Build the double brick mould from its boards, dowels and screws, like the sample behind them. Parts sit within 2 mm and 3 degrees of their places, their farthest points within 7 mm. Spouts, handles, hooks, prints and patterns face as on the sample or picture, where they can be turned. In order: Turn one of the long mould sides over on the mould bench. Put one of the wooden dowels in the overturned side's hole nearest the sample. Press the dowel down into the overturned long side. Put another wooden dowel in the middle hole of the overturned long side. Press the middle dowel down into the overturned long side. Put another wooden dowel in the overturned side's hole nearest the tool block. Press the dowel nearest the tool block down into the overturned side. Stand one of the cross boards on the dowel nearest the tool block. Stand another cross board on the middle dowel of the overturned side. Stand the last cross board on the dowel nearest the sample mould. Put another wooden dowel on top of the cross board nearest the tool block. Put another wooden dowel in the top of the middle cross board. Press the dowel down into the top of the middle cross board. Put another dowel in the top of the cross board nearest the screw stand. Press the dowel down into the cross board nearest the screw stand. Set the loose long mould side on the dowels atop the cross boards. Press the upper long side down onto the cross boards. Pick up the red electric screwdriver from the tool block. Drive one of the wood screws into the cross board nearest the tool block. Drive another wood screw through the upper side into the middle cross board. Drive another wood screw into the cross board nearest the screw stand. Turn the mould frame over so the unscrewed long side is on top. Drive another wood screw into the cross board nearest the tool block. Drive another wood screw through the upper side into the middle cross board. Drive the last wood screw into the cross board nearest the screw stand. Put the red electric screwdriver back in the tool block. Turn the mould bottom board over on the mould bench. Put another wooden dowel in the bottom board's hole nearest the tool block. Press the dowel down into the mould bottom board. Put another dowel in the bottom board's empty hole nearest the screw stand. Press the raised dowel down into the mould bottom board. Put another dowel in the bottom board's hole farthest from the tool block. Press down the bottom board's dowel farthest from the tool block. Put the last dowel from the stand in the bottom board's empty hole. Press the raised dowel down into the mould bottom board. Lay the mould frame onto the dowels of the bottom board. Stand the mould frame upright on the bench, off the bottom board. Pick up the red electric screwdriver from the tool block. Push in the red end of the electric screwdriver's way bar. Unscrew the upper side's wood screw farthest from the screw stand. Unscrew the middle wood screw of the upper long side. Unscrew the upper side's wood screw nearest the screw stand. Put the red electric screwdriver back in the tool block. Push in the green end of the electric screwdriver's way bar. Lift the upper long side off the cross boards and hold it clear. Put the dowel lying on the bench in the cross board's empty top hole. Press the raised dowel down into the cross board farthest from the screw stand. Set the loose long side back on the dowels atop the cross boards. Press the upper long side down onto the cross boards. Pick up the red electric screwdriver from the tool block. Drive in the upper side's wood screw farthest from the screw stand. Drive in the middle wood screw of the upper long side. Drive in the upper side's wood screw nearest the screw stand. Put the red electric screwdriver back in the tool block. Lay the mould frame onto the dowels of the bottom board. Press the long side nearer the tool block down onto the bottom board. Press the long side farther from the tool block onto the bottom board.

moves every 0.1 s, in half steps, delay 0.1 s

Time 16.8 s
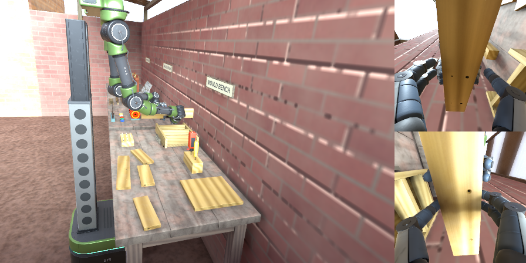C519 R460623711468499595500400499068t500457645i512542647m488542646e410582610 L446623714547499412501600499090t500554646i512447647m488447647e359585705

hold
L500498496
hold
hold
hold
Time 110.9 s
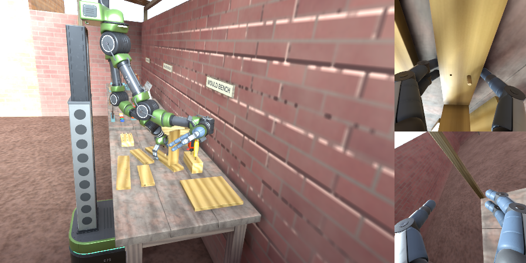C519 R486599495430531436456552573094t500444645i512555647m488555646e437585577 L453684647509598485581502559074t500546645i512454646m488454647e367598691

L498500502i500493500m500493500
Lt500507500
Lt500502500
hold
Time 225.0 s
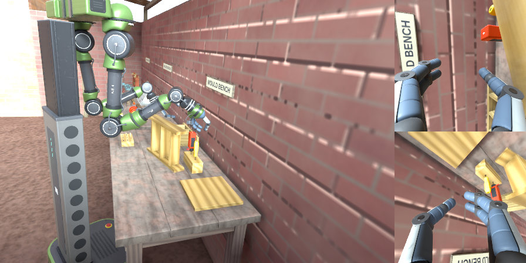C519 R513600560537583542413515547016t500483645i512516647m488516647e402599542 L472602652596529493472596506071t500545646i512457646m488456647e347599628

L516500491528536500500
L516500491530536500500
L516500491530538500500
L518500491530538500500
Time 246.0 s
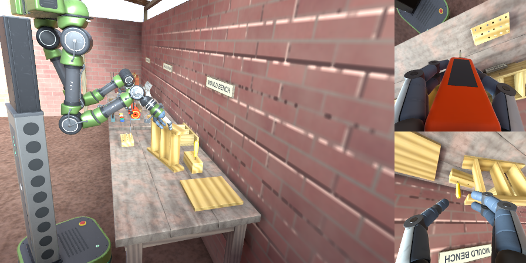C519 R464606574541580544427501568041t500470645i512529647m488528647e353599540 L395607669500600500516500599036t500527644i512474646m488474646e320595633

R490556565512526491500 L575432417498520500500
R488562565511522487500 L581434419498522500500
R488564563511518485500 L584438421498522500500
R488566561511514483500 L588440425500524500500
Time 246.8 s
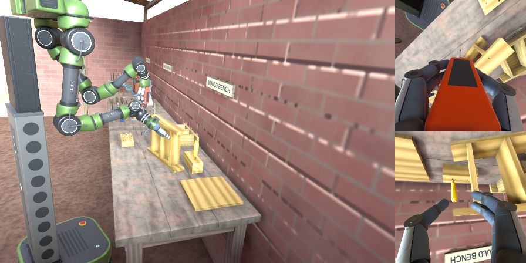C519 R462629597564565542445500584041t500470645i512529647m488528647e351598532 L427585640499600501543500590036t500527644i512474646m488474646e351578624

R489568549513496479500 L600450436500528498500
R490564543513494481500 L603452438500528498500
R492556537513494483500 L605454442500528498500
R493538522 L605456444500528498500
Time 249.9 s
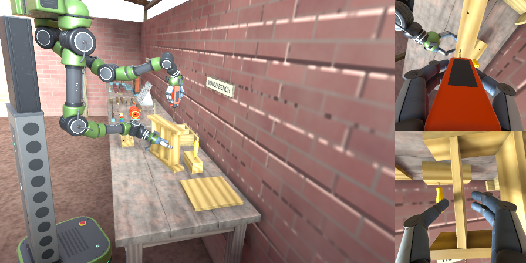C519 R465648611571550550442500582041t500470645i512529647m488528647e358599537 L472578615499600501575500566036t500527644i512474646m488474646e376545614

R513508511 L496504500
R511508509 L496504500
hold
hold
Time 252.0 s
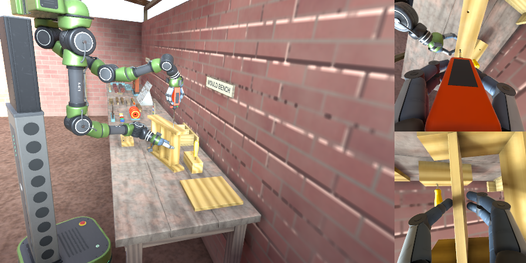C519 R468650613571550550442500582023t500478645i512519647m488519647e361599539 L472580615499600501575500566036t500527645i512474646m488474646e376546614

Rt500499500i500494500m500494500
Rt500499500i500494500m500494500
Ri500494500m500499500
R496498502500506500500i500493499m500500499
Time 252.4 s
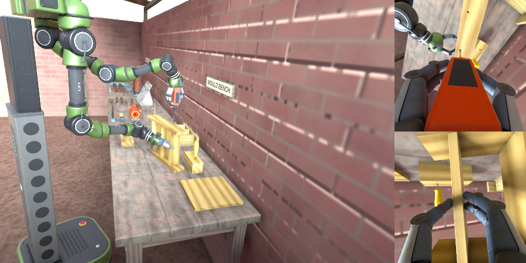C519 R468650613571550550442500582017t500479646i512512647m488513647e361599539 L472580615499600501575500566036t500527645i512474646m488474646e376546614

R494498506500514498500t500513495i500491495m500490495
R492498508500518498500t500526488i500482491m500480491
Rt500535480i500476486m500474487
Rt500534481
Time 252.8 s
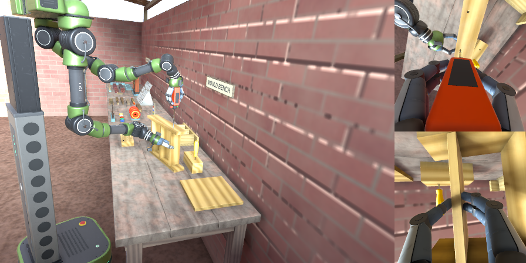C519 R468650614574550545448500585013t500480645i512509646m488511646e362599541 L472580615499600501575500566036t500527645i512474646m488474646e376546614

Rt500533482
R496496500t500532483
Ri500476487
hold
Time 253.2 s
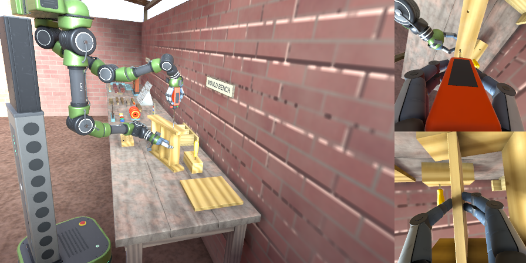C519 R468650614575549544449500586012t500481644i512510646m488511646e363600541 L472580615499600501575500566036t500527645i512474646m488474646e376546614

hold
L494502500
L494510500
L494518500
L496518500
L496518500
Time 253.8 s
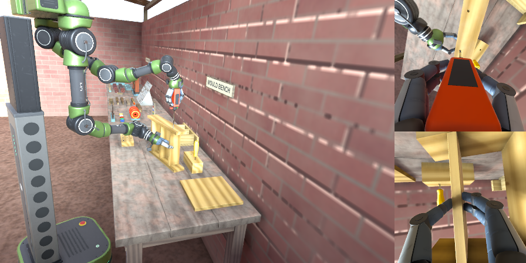C519 R468650614575550544449500586012t500481644i512510646m488511646e363600541 L472583615499600500575500566036t500527645i512474646m488474646e375547615

L496518500
L494518500
L494522500
R498498498500498500500 L494524500
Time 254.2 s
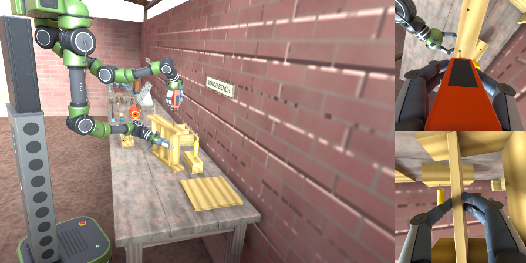C519 R468650614575549544449500586012t500481644i512510646m488511646e363599541 L472584615500600501575500566035t500527645i512474646m488474646e375547615

R500498498500494500500 L494524500
L494524500t500467484i500526491m500526491
R500498498 L494526500
hold
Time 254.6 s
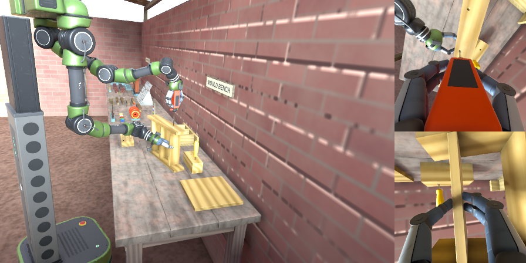C519 R468650614574549546447500585012t500482644i512510646m488511646e362599541 L472584615500600501575500566035t500526644i512474646m488474646e375547615

R500498498500498500500
L494526500
hold
L494526500
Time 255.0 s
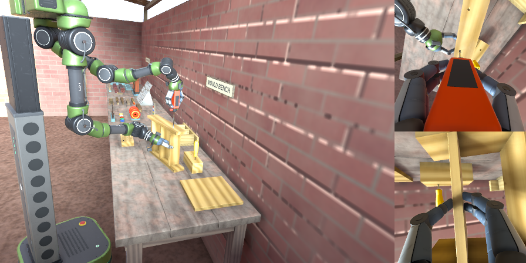C519 R468650614573549547446500584012t500482644i512510646m488511646e362599541 L472585615500600501575500566035t500526644i512474646m488474646e375547615

R500500498498498500500
Rt500530483i500474486m500474486
L494526500
hold
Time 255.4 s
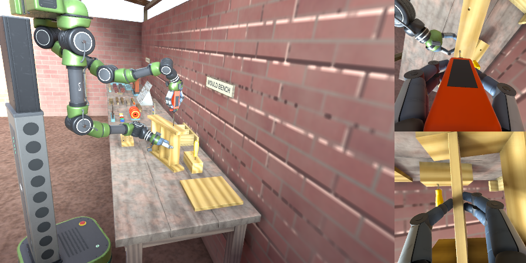C519 R468650614573550547446500584011t500482644i512511646m488511646e362599541 L472585615500600500575500566035t500526644i512474646m488474646e375547615

hold
R500500498500498500500 L496526500
hold
L494526500
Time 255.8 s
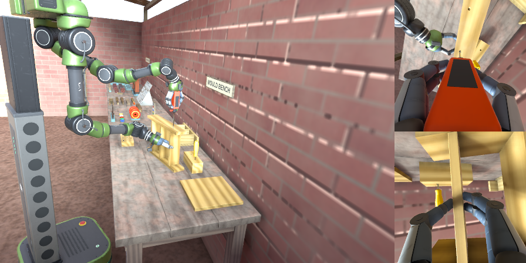C519 R468650614572550548445500584011t500482644i512511646m488511646e362599541 L472585615500600500575500566035t500526644i512474646m488474646e375547615

hold
R500500498 L494526500
R500500498498498500500
hold
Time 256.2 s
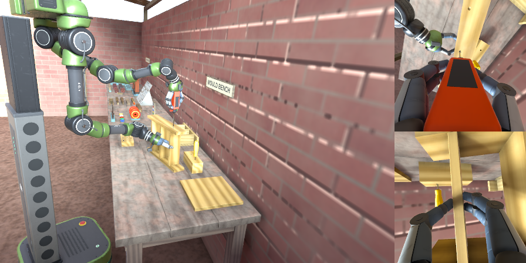C519 R468650614572550548445499583011t500482644i512511646m488511646e362599540 L472586615500600500575500566035t500526644i512474646m488474646e375547615

L494526500
hold
Rt500529485
hold
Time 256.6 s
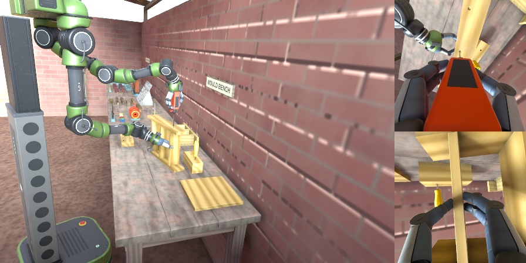C519 R468650614572550549444500583011t500483644i512511647m488511646e362599540 L472586615500600500575500567035t500526644i512474646m488474646e375547615

hold
hold
R498500500500506498500
R496498502500512498500 L496524500
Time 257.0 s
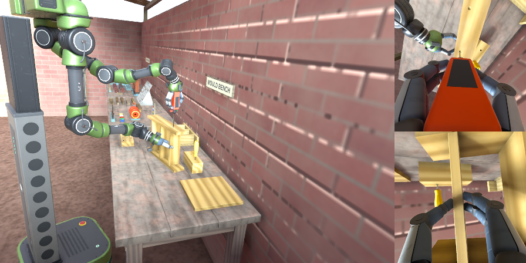C519 R468650614572550548445500583011t500482644i512511647m488511646e362599540 L472586615500600500575500567035t500526644i512474646m488474646e375547615

hold
R498498502 L494524500
L494526500
hold
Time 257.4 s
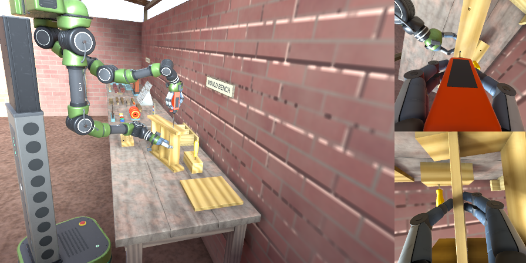C519 R468650614574549545448500586011t500482644i512511647m488511646e363600541 L472587615500600501575500567035t500526644i512474646m488474646e375547615

hold
L496528500
L496528500500502500500
L494528500
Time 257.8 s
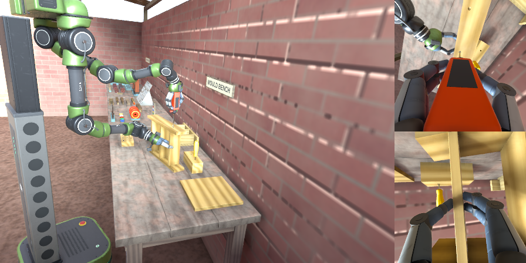C519 R468650614574549545448500586011t500482644i512511647m488511646e363600541 L472587615500600501575500567035t500526644i512474646m488474646e375547615

L494530498
hold
hold
L496530500
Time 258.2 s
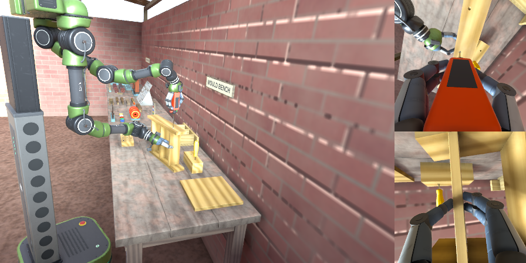C519 R468650614574549545448500586011t500482644i512511647m488511646e363599542 L472587615500600501574500567035t500526644i512473646m488474646e375547615

Ri500473484m500473485 L496532500
hold
L494532498
L494532498
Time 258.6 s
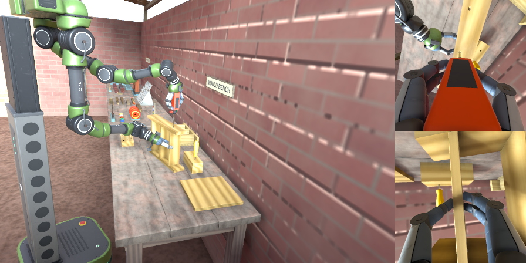C519 R468650615574549545448500586011t500482644i512511646m488511646e363599542 L472588615500600501574500567035t500526644i512473646m488474646e375547615

L494532498
L494534500
hold
L494534500
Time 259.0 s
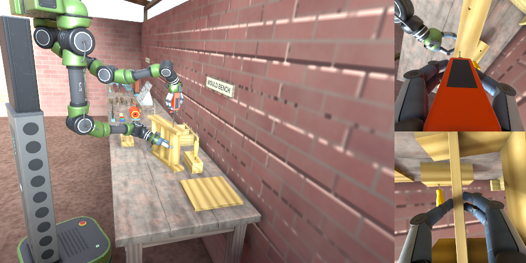C519 R468650615575549545448500586011t500483644i512511646m488511646e363600542 L472588615500600501574499567035t500526644i512473646m488474646e375547615

L496534498
L496536498
hold
R500498498498498500500 L494536498
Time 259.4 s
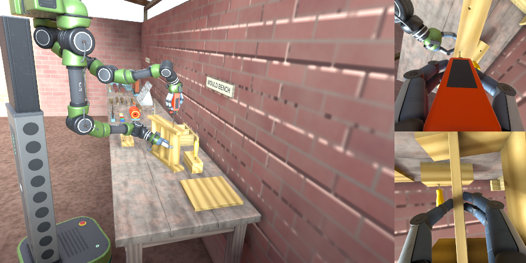C519 R468650615575549545448500586011t500483644i512511646m488511646e363599542 L472588615500600501574500567035t500526644i512473646m488474646e375547615

L494536500
L494536500
L494538500
R500498498500500500500t500528486i500472484
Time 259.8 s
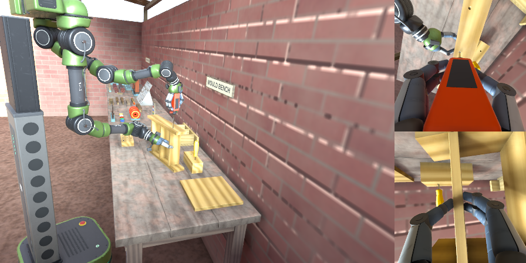C519 R468650615574550545448500585011t500483644i512511646m488511646e363599542 L472589615500600501574499567035t500526644i512473646m488474646e375547615

L494538498
hold
L494540500
hold
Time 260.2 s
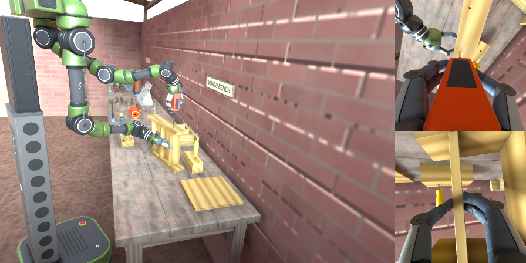C519 R468650614574550545448500585011t500482644i512511646m488511646e363599542 L472589615500600501574499567035t500526644i512473646m488474646e375547615

L494540500
hold
L494542500
hold
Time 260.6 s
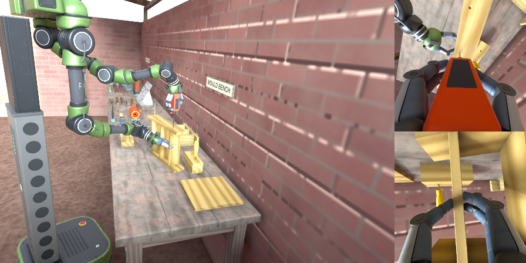C519 R468650614574550545448500585011t500482644i512511646m488511646e363599542 L472589615500600501574499567035t500526644i512473646m488474646e375548615

L494542500
hold
L494544500
hold
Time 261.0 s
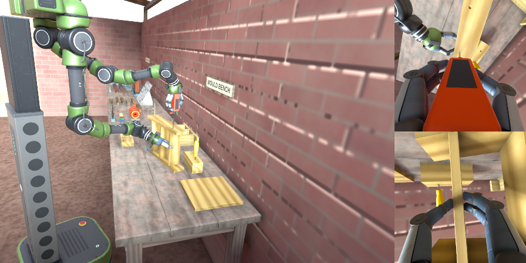C519 R468650614574550545448500585011t500482644i512511646m488511646e363599542 L472589615500600501574499567035t500526644i512473645m488474646e375547615

hold
hold
hold
hold
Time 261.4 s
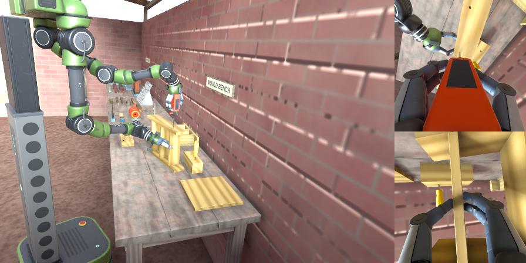C519 R468650614574550545448500585011t500482644i512511646m488511646e363600542 L472590615500600501574499568035t500526644i512473645m488474646e375548615

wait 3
Rt500528487m500472484
hold
hold
Rt500515494i500485493m500485493 L494524498
Rt500500499i500499500m500499500 L494506498
R500498498500498500500t500499500i500501500m500501500 L494478498
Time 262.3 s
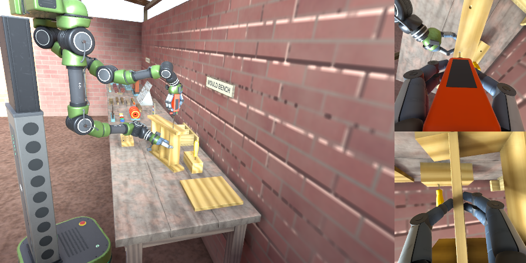C519 R468650614574550545448500585012t500482644i512511647m488511646e363600542 L472590615500600501574500568035t500526644i512473646m488474646e375548615

Rt500497500i500502500m500502500 L490450503500504500500
R494494496500502500500t500497500i500503499m500503499 L465440520500494500500
R486490495500504498500t500491500i500511499m500511499 L436448542500482500500
R478486493500504498500t500493501i500513499m500512500 L407478562500470502500
